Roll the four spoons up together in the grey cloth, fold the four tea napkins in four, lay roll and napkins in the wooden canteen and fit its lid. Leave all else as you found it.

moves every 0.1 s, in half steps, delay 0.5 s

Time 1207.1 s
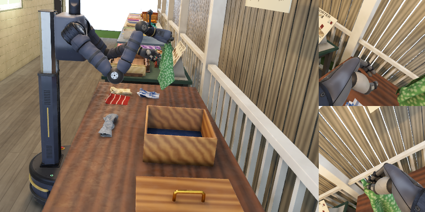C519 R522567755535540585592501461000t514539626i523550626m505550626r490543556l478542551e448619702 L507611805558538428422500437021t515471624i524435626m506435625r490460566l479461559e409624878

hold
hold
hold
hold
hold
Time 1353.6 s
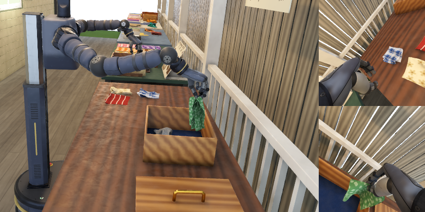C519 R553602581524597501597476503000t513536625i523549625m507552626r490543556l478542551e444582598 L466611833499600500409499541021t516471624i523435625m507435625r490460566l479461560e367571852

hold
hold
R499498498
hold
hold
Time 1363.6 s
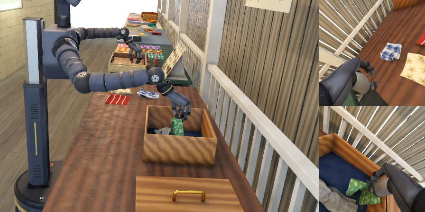C519 R535629582509600500600491501000t513536625i523549625m507552626r490543556l478542551e429599589 L466625833499600500409500541021t516471624i523435625m507435625r490460566l479461560e367585852

hold
hold
hold
hold
hold
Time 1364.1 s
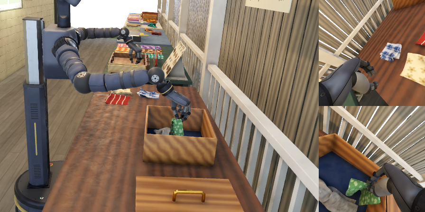C519 R535629582509600500600491501000t513536625i523549625m507552626r490543556l478542551e429599589 L466625833499600500409500541021t516471624i523435625m507435625r490460566l479461560e367585852

hold
hold
hold
hold
hold
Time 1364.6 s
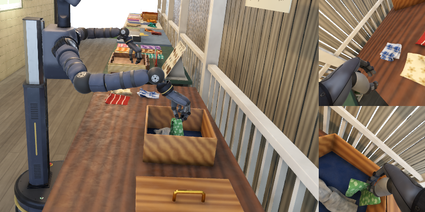C519 R535629582509600500600491501000t513536625i523549625m507552626r490543556l478542551e429599589 L466625833499600500409500541021t516471624i523435625m507435625r490460566l479461560e367585852

hold
hold
hold
hold
hold
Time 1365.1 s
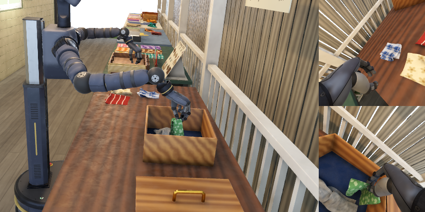C519 R535629582509600500600491501000t513536625i523549625m507552626r490543556l478542551e429599589 L466625833499600500409500541021t516471624i523435625m507435625r490460566l479461560e367585852

R496494501500500503500
R491488501501498504500
R487484499500498507500
R483484500500500507500
R478490501500500507500
R474500499500500507500
R479510498500500507500
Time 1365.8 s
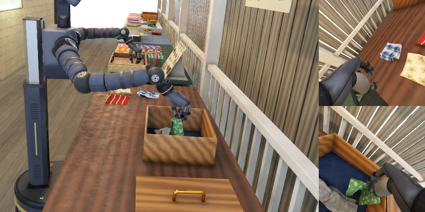C519 R535629582508600500600492501000t513536625i523549625m507552626r490543556l478542551e430599589 L466625833499600500409499541021t516471624i523435625m507435625r490460566l479461560e367585852

R486520500
R496526501
R504526499
R513526501
R516526501499500498500
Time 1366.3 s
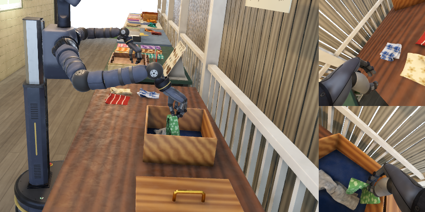C519 R529626582502600500600498501000t513536625i523549625m507552626r490543556l478542551e428597587 L466625833499600500409499541021t516471624i523435625m507435625r490460566l479461560e367585852

R518522502499500496500
R520520500
R523518501499500496500
R524518500501500494500
R523518501501500494500
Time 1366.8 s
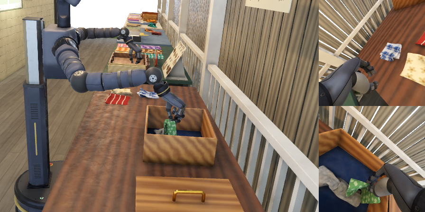C519 R529633582500600500600500501000t513536625i523549625m507552626r490543556l478542551e427598587 L466625833499600500409500541021t516471624i523435625m507435625r490460566l479461560e367585852

R522518499499500496500
R520518500499500496500
R521518502500500493500
R521520502500500493500
R520520498500500493500
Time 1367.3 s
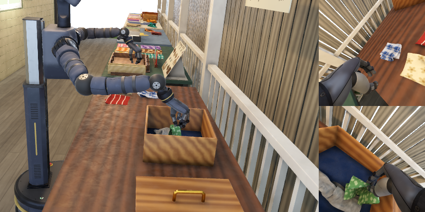C519 R535639582504600500600496502000t513536625i523549625m507552626r490543556l478542551e431602590 L466625833499600500409499541021t516471624i523435625m507435625r490460566l479461560e367585852

R520518500
R517516500499500496500
R516514501499500496500
R510510500499502496500
R506506501
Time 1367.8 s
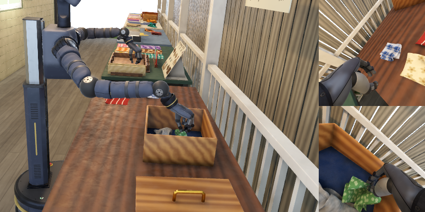C519 R541644582509600500600491502000t513536625i523549625m507552626r490543556l478542551e435605594 L466625833499600500409499541021t516471624i523435625m507435625r490460566l479461560e367585852

hold
hold
hold
hold
hold
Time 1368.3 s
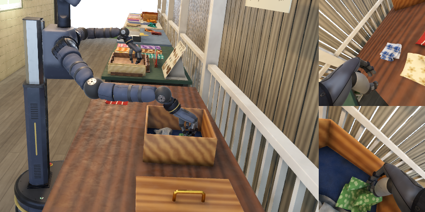C519 R546648582513599500599487501000t513536625i523549625m507552626r490543556l478542551e438608597 L466625833499600500409499541021t516471624i523435625m507435625r490460566l479461560e367585852

R507502500500500497500
R513506501
R517508500501500494500
R522510499500500493500
R523510501500500493500
R522512499501500492500
R520514500500500493500
R517516500498500494500
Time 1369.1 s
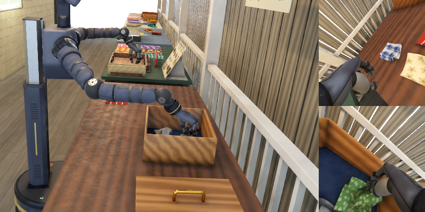C519 R547649582515599500599485501000t513536625i523549625m507552626r490543556l478542551e440608599 L466625833499600500409499541021t516471624i523435625m507435625r490460566l479461560e367585852

R516520501499500496500
R513524501502500496500
R510522500499500496500
R509520499
R507516500500500497500
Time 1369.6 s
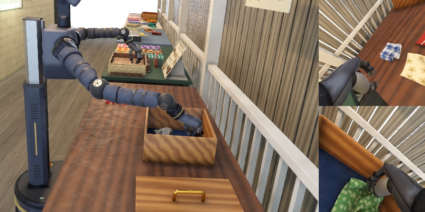C519 R554652582522598501598478501000t513536625i523549625m507552626r490543556l478542551e444609604 L466625833499600500409499541021t516471624i523435625m507435625r490460566l479461560e367585852

R506512501
hold
R500500500
hold
hold
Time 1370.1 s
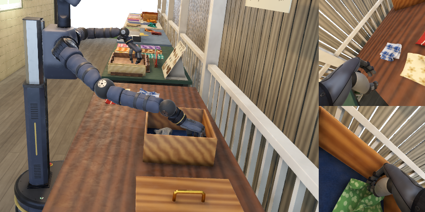C519 R557658582525597500597475501000t513536625i523549625m507552626r490543556l478542551e449610609 L466625833499600500409499541021t516471624i523435625m507435625r490460566l479461560e367585852

R502504499
R502510499
R503510500
R501508502498500501500
R500504500
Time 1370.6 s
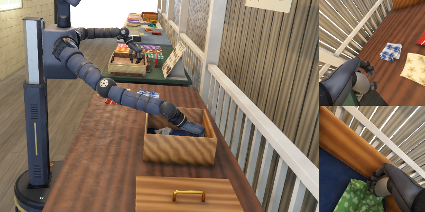C519 R558660582526597501597474501000t513536625i523549625m507552626r490543556l478542551e450610610 L466625833499600500409499541021t516471624i523435625m507435625r490460566l479461560e367585852

hold
hold
R500500500
hold
hold
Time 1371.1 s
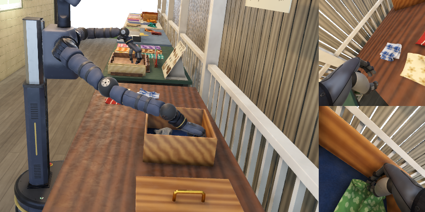C519 R558662582526597500597474501000t513536625i523549625m507552626r490543556l478542551e452609612 L466625833499600500409499541021t516471624i523435625m507435625r490460566l479461560e367585852

Rt503515495i499495498m499495497r500499502l500499501
Rt502505498i500505500m499503499r500499504l501498505
Rt502497499i500511500m499509499r500498508l501498506
Rt502496499i500512500m499509499
Rt501494500i500510500m499507500
R500500500t500497500i500504500m500503500r500500502l500500502
Rr500500502
Ri500499500m500499500l500500502
Ri500499500
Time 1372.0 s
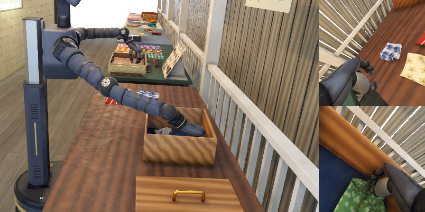C519 R558662582525597500597475502002t514537624i523554625m507556625r490541560l479540555e452609612 L466625833499600500409499541021t516471624i523435625m507435625r490460566l479461560e367585852

Rl500499501
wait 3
R500494500
R500486500
R499478498
R497474500
R496470501
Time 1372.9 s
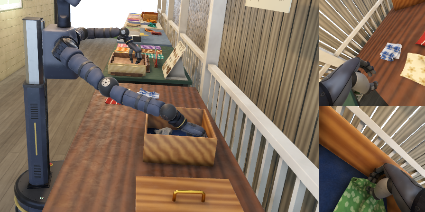C519 R558662582525597500597475502014t515532624i523561625m506561625r490540566l478539559e452609612 L466625833499600500409499541021t516471624i523435625m507435625r490460566l479461560e367585852

R491464501
R486462500501500502500
R482462498
R480462500501500504500e474488467
R478464501e475486469
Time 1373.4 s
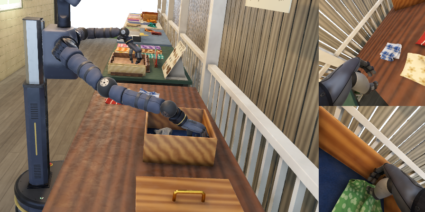C519 R558658582526597500597475502014t515532624i523561625m506561625r490540566l478539559e450609610 L466625833499600500409499541021t516471624i523435625m507435625r490460566l479461560e367585852

R480468500500500503500
R484474499500500503500
R487480499
R490486500501500502500
R494492499
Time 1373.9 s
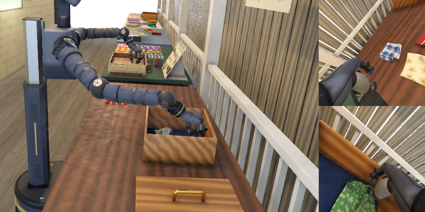C519 R554648582524597500597476501014t515532624i523561625m506561625r490540566l478539559e443608602 L466625833499600500409499541021t516471624i523435625m507435625r490460566l479461560e367585852

hold
hold
hold
R498506504
R494512509
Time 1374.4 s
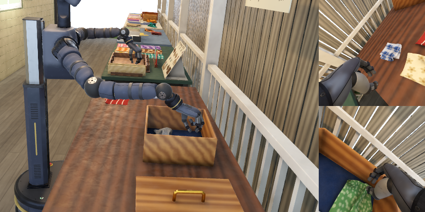C519 R550641582522598500598478501014t515532624i523561625m506561625r490540566l478539559e439606597 L466625833499600500409499541021t516471624i523435625m507435625r490460566l479461560e367585852

R494516512
R492518513
R487524517
R485528520500500497500
R485530523
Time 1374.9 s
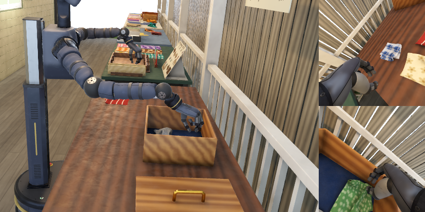C519 R549641583521598500598479501014t515532624i523561625m506561625r490540566l478539559e439606597 L466625833499600500409499541021t516471624i523435625m507435625r490460566l479461560e367585852

R485534523500500497500
R488536521
R491536519
R496534515500500497500
R500532510
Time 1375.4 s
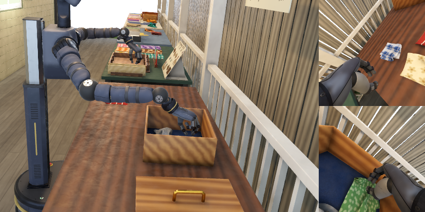C519 R546648587523597500597477501014t515532624i523561625m506561625r490540566l478539559e434609595 L466625833499600500409499541021t516471624i523435625m507435625r490460566l479461560e367585852

R506526505
R512522503
R518514502500500497500
R521508502
R522502499
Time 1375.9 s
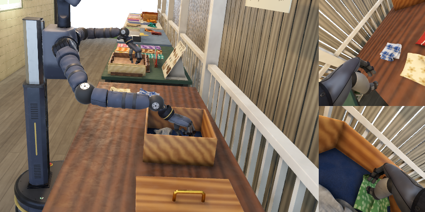C519 R544658593525597500597475501014t515532624i523561625m506561625r490540566l478539559e430613594 L466625833499600500409499541021t516471624i523435625m507435625r490460566l479461560e367585852

R520500500
R520500500t500506499i500497499m500497499r500500499l501500499
R520500500t501512497i499494499m500494498r500500497l501500497
R518502502t501514496i499493498m500493498
R516504501499500498500t501509497r500500497
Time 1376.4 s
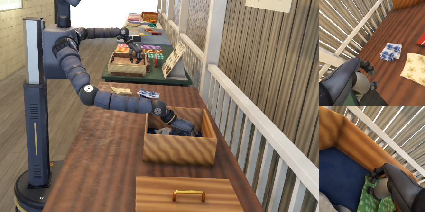C519 R548662593526597501597474501014t515532624i523561625m506561625r490540566l478539559e433616598 L466625833499600500409499541021t516471624i523435625m507435625r490460566l479461560e367585852

R514506500t499491503i501505501m500505502r500500502l500500502
R513506501500500497500r500500502l500500502
R510506500499500496500
R509504499t500494501r500500502l500500501
R506494498r500500501l500500501
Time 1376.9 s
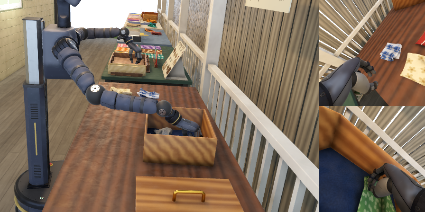C519 R554662594526597501597474501000t516544621i523555624m506555623r490540563l479539557e440616603 L466625833499600500409499541021t516471624i523435625m507435625r490460566l479461560e367585852

R499484496501500502500t500497500
R495478493t500499500
R494474492500500503500
R490474490495502506500t500501500
R487476489491502509500
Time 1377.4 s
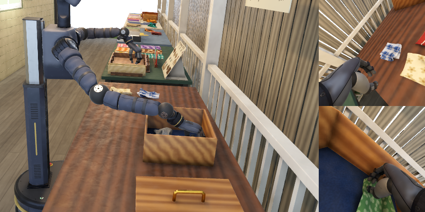C519 R557664593528596500596472501011t515534624i524561625m506561625r490540565l479539559e443617606 L466625833499600500409499541021t516471624i523435625m507435625r490460566l479461560e367585852

R487482489490502510500
R486486488487502509500
R485486489487502509500
R485488489487502509500
R487492489489502508500
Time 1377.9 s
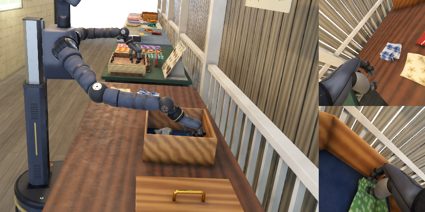C519 R555657591525597498597475501014t515532624i524561625m506561625r490540566l479539559e442614604 L466625833499600500409499541021t516471624i523435625m507435625r490460566l479461560e367585852

R490494493492502506500
hold
R499500498498500501500
hold
hold
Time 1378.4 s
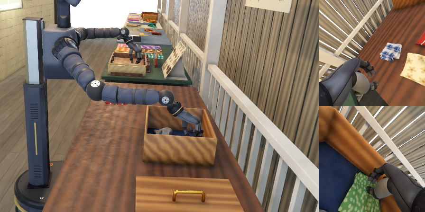C519 R551654587516598486599484502013t515533624i524561625m506561625r490540566l479539559e441611601 L466625833499600500409499541021t516471624i523435625m507435625r490460566l479461560e367585852

R494502499503500500500
R489504495506500501500
R484508492508498504500
R482512488511498505500
R479514488511500505500
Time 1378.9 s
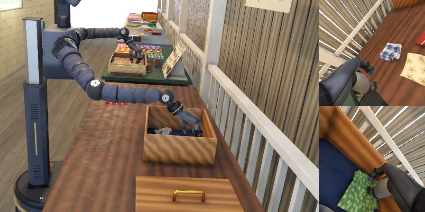C519 R550653586514598483599486501013t515533624i524561625m506561625r490540566l479539559e440610600 L466625833499600500409499541021t516471624i523435625m507435625r490460566l479461560e367585852

R476514487511500505500
R475516489512498503500
R476518487512498503500
R483522490510498503500
R487526495505500504500
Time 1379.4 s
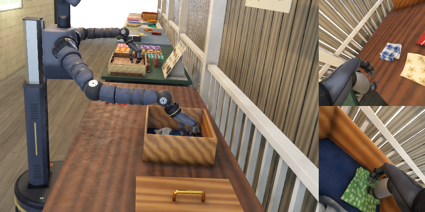C519 R546655585511599490599489501013t515533624i524561625m506561625r490540566l479539559e439610599 L466625833499600500409499541021t516471624i523435625m507435625r490460566l479461560e367585852

R492524499
R497520500
R497516500
R498512501
hold
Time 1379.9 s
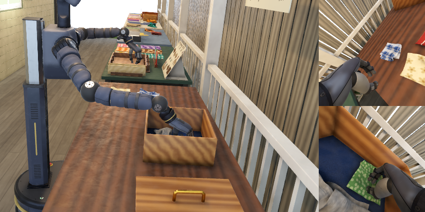C519 R540661582508600499600492502013t515533624i524561625m506561625r490540566l479539559e435611596 L466625833499600500409499541021t516471624i523435625m507435625r490460566l479461560e367585852

R500506500
hold
Rt500498501
hold
Rt501498501
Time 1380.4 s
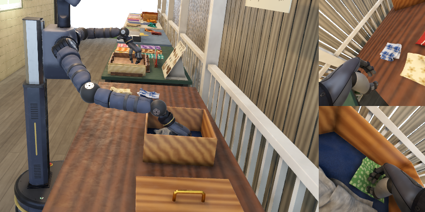C519 R539665582507600500600493501012t515533624i524561625m506561625r490540566l479539559e435613597 L466625833499600500409500541021t516471624i523435625m507435625r490460566l479461560e367585852

R499504498
hold
R500504500t501497500
R500502500
Rt500497500
hold
hold
Rt500498501
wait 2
R500504500
R500504503
R499502506
R500502507t500497501
R501504512
R500504514
R499504516
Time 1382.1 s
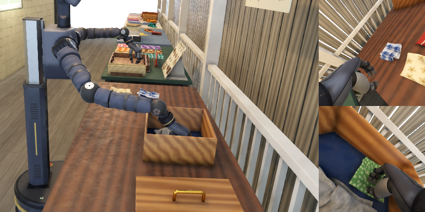C519 R539665582507600500600493501013t515533624i524561625m506561625r490540566l479539559e435612597 L466625833499600500409500541021t516471624i523435625m507435625r490460566l479461560e367585852

R499504516t502499500
R499504516
R500504517t502500500
R502504516
R500504514
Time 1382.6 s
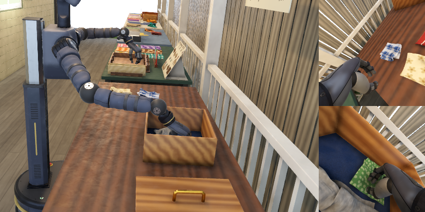C519 R539664585507600500600493501015t514531625i524561625m506561625r490540566l479539559e434613597 L466625833499600500409500541021t516471624i523435625m507435625r490460566l479461560e367585852

R500502510t502500500
R499504506
R501504504
hold
hold
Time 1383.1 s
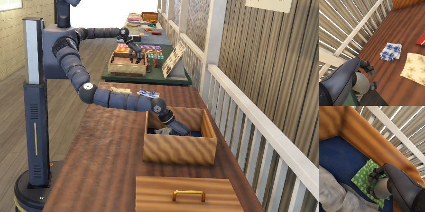C519 R539664589507600499600493501014t514532625i524561625m506561625r490540566l479539559e433613596 L466625833499600500409500541021t516471624i523435625m507435625r490460566l479461560e367585852

hold
R500498500
R500492500502502499500
R500486500502506499500
R500482500500506500500t499500500
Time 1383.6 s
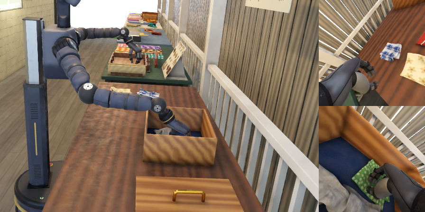C519 R539665590507600500600493501013t515533624i524561625m506561625r490540566l479539559e433613596 L466625833499600500409500541021t516471624i523435625m507435625r490460566l479461560e367585852

R500480500500506500500
R500480500502506499500
hold
R500496500
R500500500
hold
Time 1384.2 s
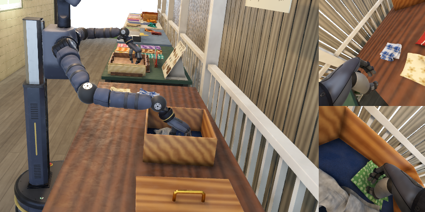C519 R539662590507600500600493498014t516532624i524561625m506561625r490540566l479539559e432613595 L466625833499600500409499541021t516471624i523435625m507435625r490460566l479461560e367585852

R500500500501502502500t500496500i500504500m500505500
R498496497501512502500t500494500i500506500m500506500
R497492495498522501500
R497490492498526501500
R497490492501528502500
R497490492501530502500
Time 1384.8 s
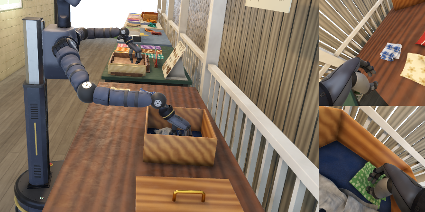C519 R539659590508600500600493495014t515532624i524561625m506561625r490540566l479539559e432612595 L466625833499600500409499541021t516471624i523435625m507435625r490460566l479461560e367585852

R497490492500530503500
R495492493500530503500
R495492493500528503500
R497492492501528502500
R497492492500530500500
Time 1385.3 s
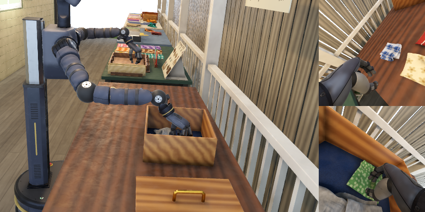C519 R538658589506600500597494476025t515527624i524567625m506567625r490540566l479539559e432611594 L466625833499600500409499541021t516471624i523435625m507435625r490460566l479461560e367585852

R497494492498530501500
R495494493500528503500
R495496493501528502500
R496496491501528502500
R497496490501530502500
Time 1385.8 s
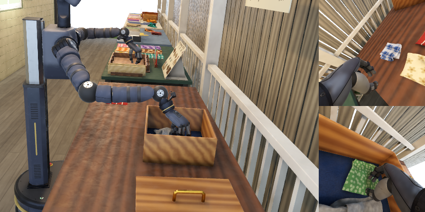C519 R537655587504600499586496450025t515527624i524567625m506567625r490540566l479539559e433611595 L466625833499600500409499541021t516471624i523435625m507435625r490460566l479461560e367585852

R497498492501530502500
R497500492501528502500
R496502491501528502500
R496502491501528502500
R497502492501528502500
